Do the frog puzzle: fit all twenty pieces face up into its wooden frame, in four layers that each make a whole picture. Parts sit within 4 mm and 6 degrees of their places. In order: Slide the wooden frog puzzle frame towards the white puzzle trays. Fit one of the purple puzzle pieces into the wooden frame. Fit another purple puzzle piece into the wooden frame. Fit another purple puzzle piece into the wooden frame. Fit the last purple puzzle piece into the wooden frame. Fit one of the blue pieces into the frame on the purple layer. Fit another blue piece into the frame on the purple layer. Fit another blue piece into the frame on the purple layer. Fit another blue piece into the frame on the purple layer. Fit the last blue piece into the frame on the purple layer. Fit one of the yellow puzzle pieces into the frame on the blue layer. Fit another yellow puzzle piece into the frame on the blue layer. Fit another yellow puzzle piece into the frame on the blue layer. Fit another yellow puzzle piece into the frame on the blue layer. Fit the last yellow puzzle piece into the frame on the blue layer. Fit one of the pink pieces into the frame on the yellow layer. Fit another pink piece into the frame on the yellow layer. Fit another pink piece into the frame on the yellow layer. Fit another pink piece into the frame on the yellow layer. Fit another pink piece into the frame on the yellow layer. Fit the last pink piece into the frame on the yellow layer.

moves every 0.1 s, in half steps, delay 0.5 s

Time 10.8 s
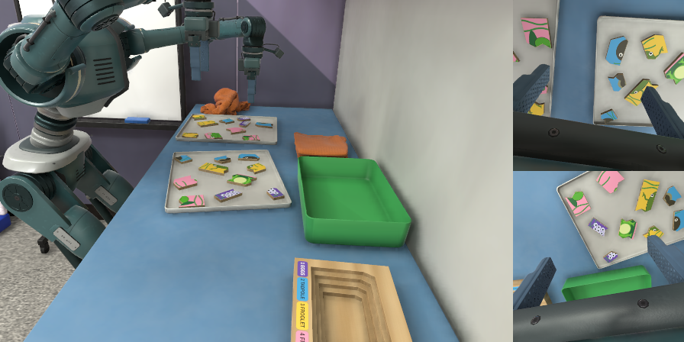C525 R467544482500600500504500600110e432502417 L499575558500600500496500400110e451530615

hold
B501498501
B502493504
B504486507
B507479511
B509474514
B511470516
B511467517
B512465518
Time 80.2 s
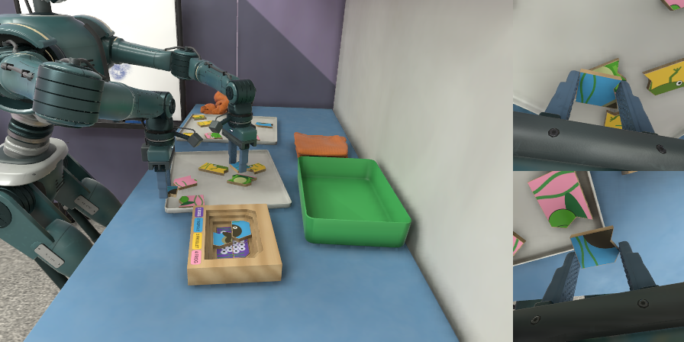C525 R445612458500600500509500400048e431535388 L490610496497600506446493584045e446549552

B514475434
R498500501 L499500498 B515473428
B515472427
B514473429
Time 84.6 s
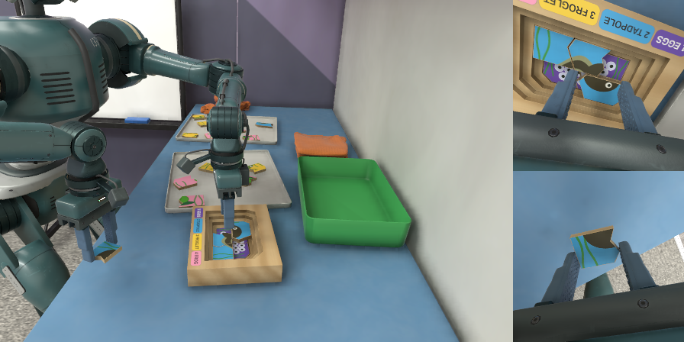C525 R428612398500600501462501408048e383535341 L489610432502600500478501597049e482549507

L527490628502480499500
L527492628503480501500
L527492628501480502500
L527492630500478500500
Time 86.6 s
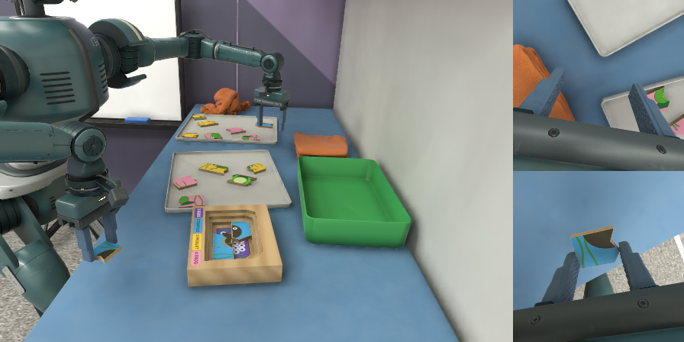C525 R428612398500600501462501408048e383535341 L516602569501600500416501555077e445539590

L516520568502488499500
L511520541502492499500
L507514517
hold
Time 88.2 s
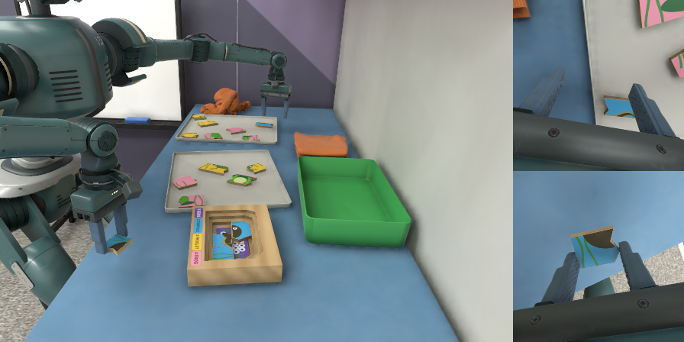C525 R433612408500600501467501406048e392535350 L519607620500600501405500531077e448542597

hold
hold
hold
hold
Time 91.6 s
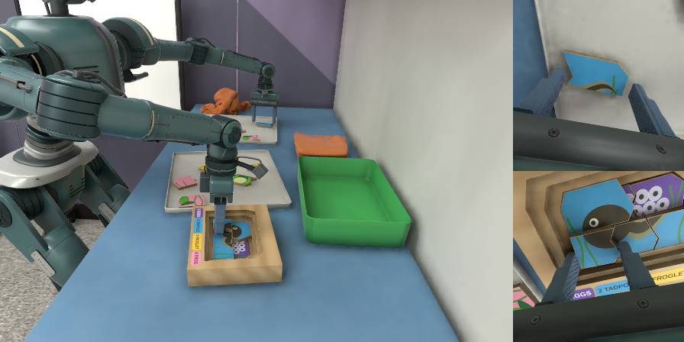C525 R481618431497600496511497401048e432539382 L511622640500600500403500525077e446547609

L500500500500498500484
hold
hold
hold
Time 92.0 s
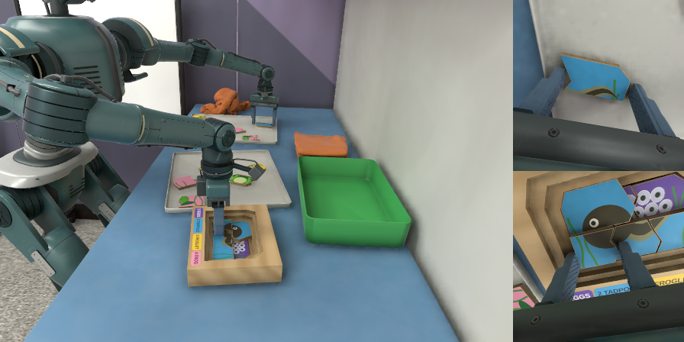C525 R481619431500600501511501401048e431540380 L511623640500600500403500525077e446547609

hold
hold
R500498500500500500510
R500498500500500500504
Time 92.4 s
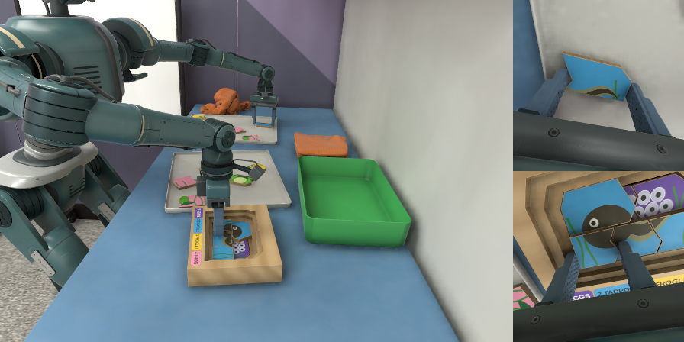C525 R481619431500600501511501401048e431540380 L511623640500600500403500524070e446547609

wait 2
R500494500 L500492500
R502486499 L501476497
R504478494500498500500 L499464477502494499500
R508474485500494500500 L495462445502484499500
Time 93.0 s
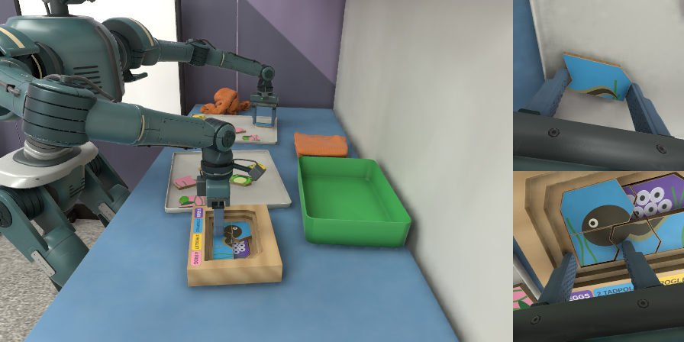C525 R481619431500600501511501401052e431539380 L511623640500600500403500524069e446547609

R515472474500490500500 L493466412501476497500
R522472464500486500500 L491472389499470498500
R529472453500480500500 L490478377499466498500
R536472442500476500500 L490480371500464500500
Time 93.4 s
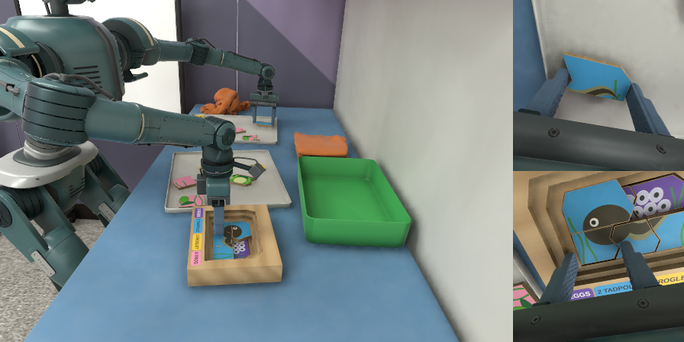C525 R481617431500600501511501401052e430538380 L511620640500600500403500524069e444545610

R540472436500474500540 L489482369499464498500
R542474434500472500540 L490486371499464498500
R542478434500472500538 L490488373499464498500
R541480432498472501500 L490490371499464498500
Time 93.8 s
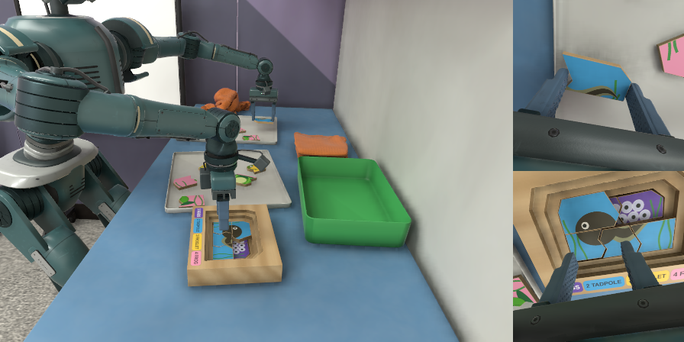C525 R484611425500600501520501402052e429536378 L510614620502600501400502506069e436541615

R539484437498472501500 L490490371499464498500e544508480
R536488442500474500500 L490490373499462498500e550506473
R532494450500478500500 L490490373499462498500
R526500458500482500500 L488492373497464499500
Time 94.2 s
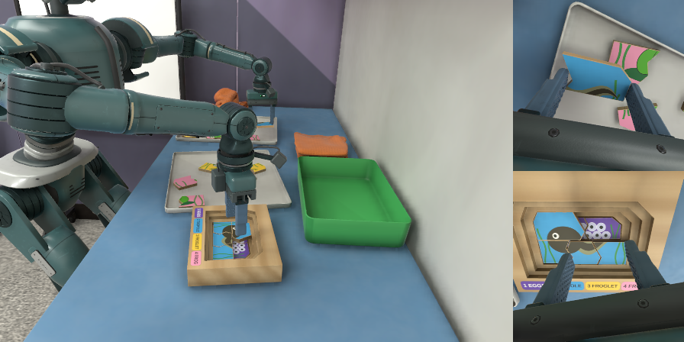C525 R493605412500600501538501408070e428535377 L508610593503600502402503480069e437541614

R519504469497486499500 L490494373497464499500
R513508481497492499500 L490494373499462498500
R508508491500496500500 L490494371499462498500
L490494371497464497500
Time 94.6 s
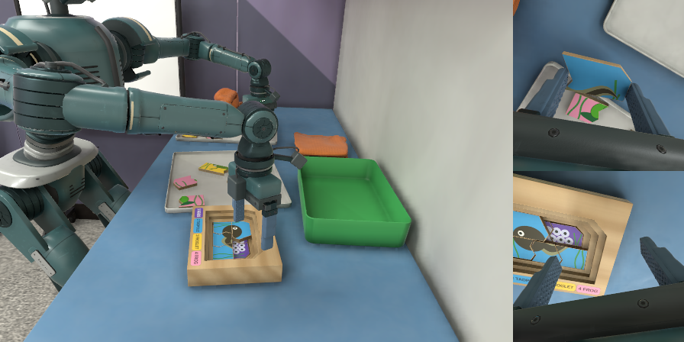C525 R501602399500600501555501417094e430535380 L506608566504600503411505455069e447543609

L490494373497464497500e565510416
L488496373497464497500
L490496371497464499500
L490498371497464499500
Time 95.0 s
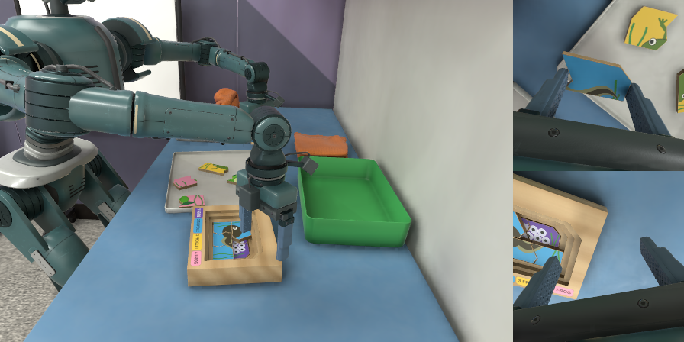C525 R505603393500600500562500422094e432537381 L504607538504600504426506433069e462548596

L490498373499464496500
L490498373499464496500
L490500371497464497500
L490502371497464497500e511502377
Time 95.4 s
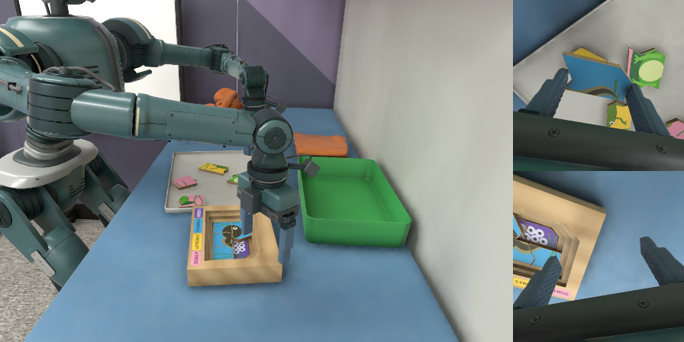C525 R505603393500600501563501422094e432537381 L502606511505600504446506416069e475551576

L488504371497464497500e500500376
L490506371497464497500e488500373
L490510377497466497500e478502379
L490514392497470497500e472500387
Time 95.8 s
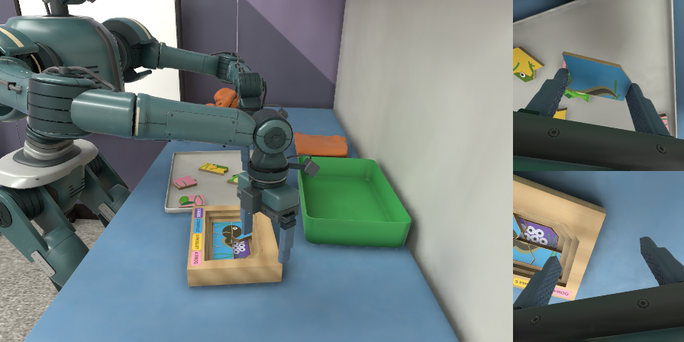C525 R505603393500600501562501422094e432537381 L500605484505600505470506405069e481554551

L492518418499476498500
L497520446499484498500
R500500500 L499516471497492499500
L501508489
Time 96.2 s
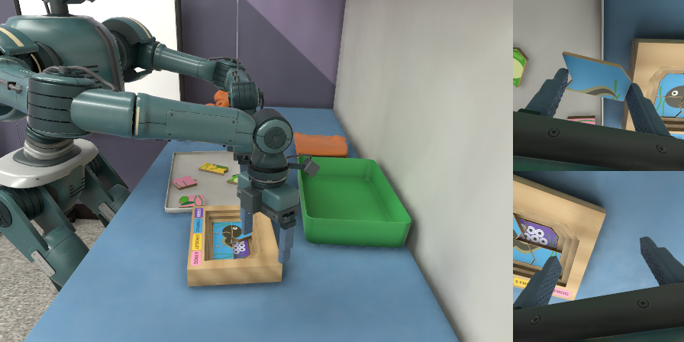C525 R505603393500600501562501422094e432537381 L498606457506600505496506400069e479553524

hold
hold
hold
B500498500
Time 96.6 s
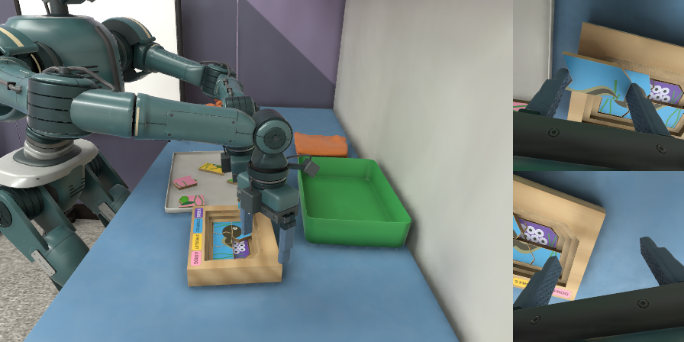C525 R505604393500600501562501422094e432537381 L496610441507600506512505401069e474554510

B502492500
B504484500
B506477500
B507472501
B507469501
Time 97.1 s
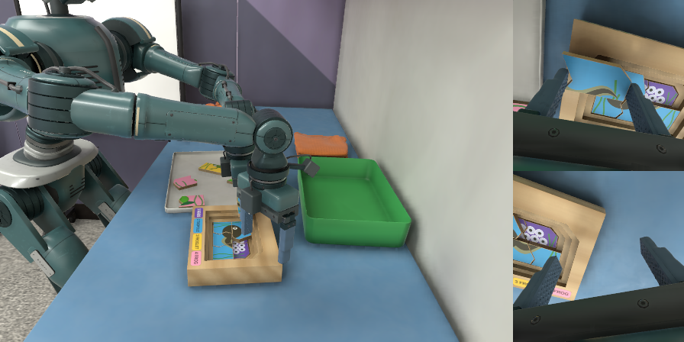C525 R505604393500600501562501422094e432537381 L496610440507600505512504401069e474554510

B508468501
B507469500
B507473500
B505479500
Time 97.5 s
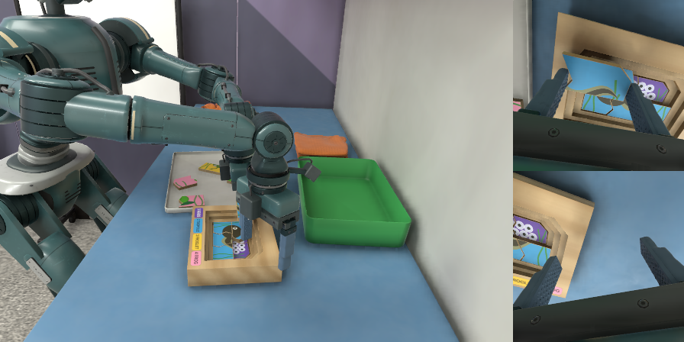C525 R505604385500600501562501422094e432537372 L496610433507600505512504401069e474554501

B503486500
hold
hold
hold
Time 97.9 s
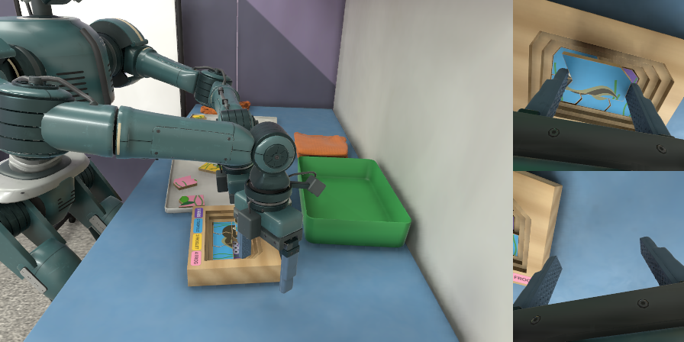C525 R504604372500600501563501422094e431537359 L496610419507600505512504401069e473554488

hold
hold
hold
hold
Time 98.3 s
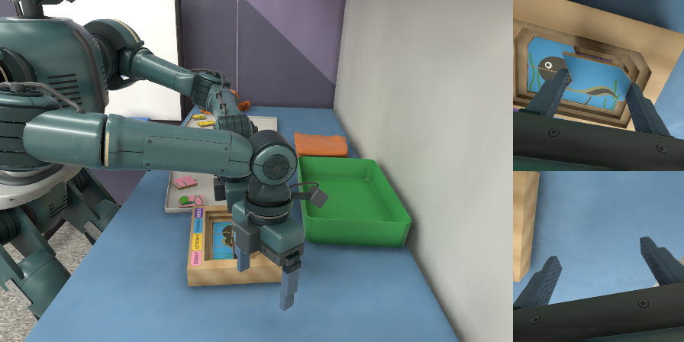C525 R504604367500600501563501422094e431537355 L495610414507600505512504401069e473554484

L498512494
L499524490
L500530494
L501528497
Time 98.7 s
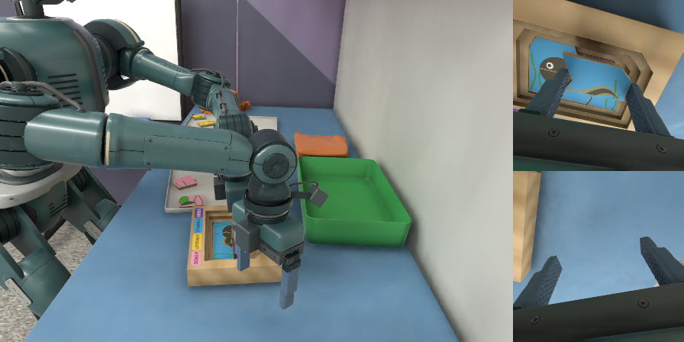C525 R504604367500600501563501422094e431537355 L495610415507600505512504401069e473554484

L500524500
L499518498
L499510498
L497504499499500503500
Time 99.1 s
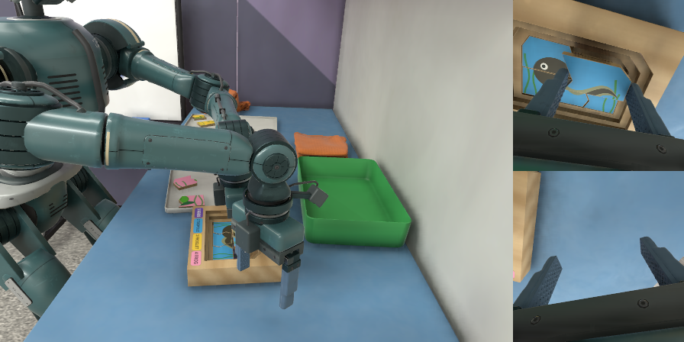C525 R504604367500600501563501422094e431537355 L495614413507600505512504401069e471556483

L497502499496500506500
L500504500494500508500
L500504500494500508500
L499504498496500508500
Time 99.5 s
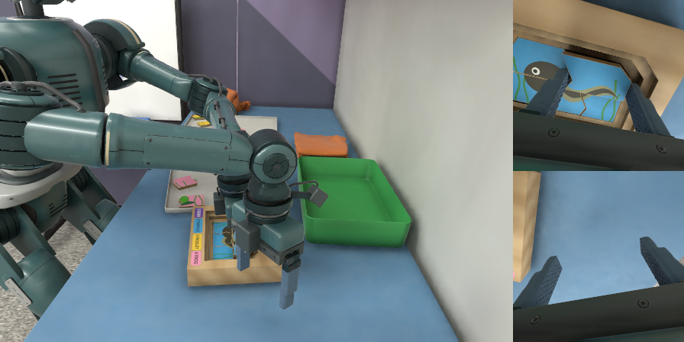C525 R504604367500600501563501422094e431537355 L495618413507600505512504401069e471558482

hold
L499500498498500501500
hold
hold
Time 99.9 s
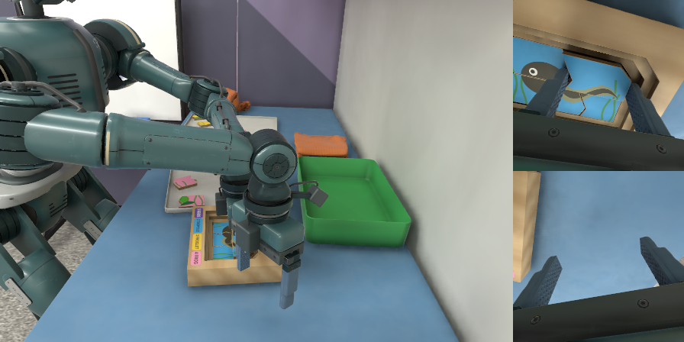C525 R504604367500600501563501422094e431537355 L495619413502600502512501401069e471559483

L499500498500500500510
L499500498500500500504
L500498500
hold
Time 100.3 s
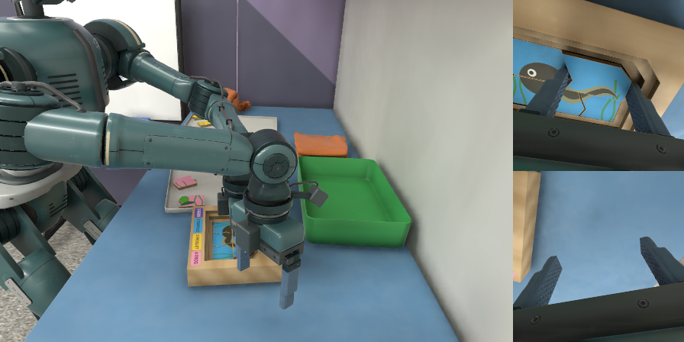C525 R504604367500600501563501422094e431537355 L495619413501600501512501401069e471559484

L501498502
R499494504 L501490502
R499488509 L502480506
R495484523 L504470526500506500500
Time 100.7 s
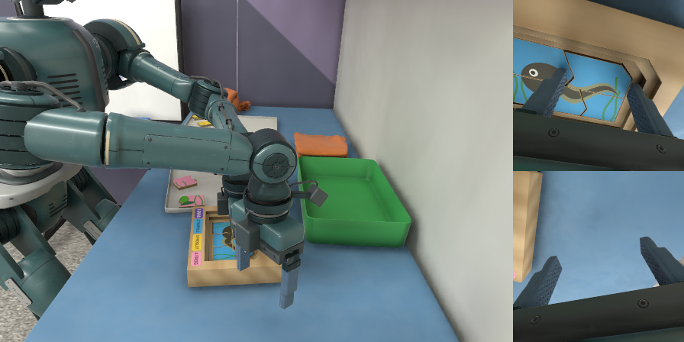C525 R504604367500600501563501422094e431537355 L495619413501600501512501401073e471559483

R493484536 L509466554500514500500
R490486554 L516468587500524500500e536488593
R487490565 L519472611500530500500e535488615
R485496576 L520478628500534500500e526492626
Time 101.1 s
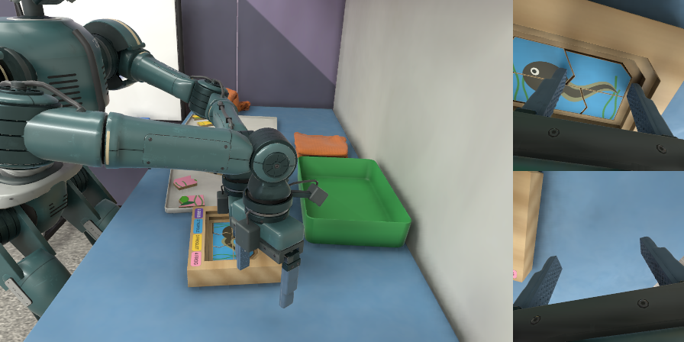C525 R504602368500600501563501422094e431536355 L495617413501600501512501401073e471558484

R484500581 L519480630500536500513e514492628
R483502585 L520484632503536501500e503490625
R483504585 L522486632503536501500e493486620
R483506583 L522488632503536501500e483486617
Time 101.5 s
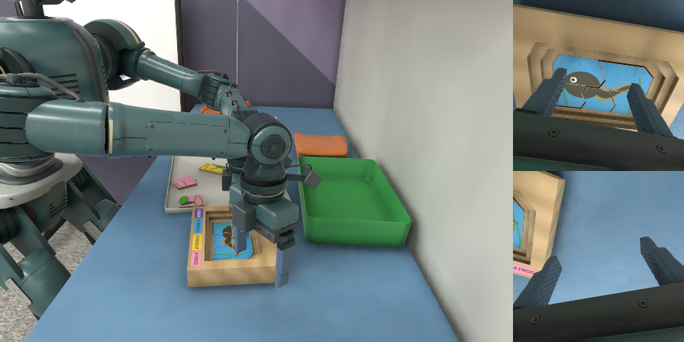C525 R502600378500600501563501422094e431534355 L498610430501600500497500400073e478556502

R483506583 L522488632500536500500e474486614
R483508583 L522490632500536500500e466486608
R485508583 L520492632502536499500e458482604
R483512583 L520492632503536501500e453480595
